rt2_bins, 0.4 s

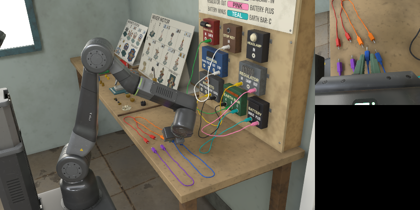R 463 -39 839, 12 70 -71, 98 -17 0, 13. Base. Camera -46 -1096 1541, 36 83 -42, 91 -42 -6

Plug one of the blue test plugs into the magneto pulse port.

0 171 189 155 127 129 51 254 128 128 128
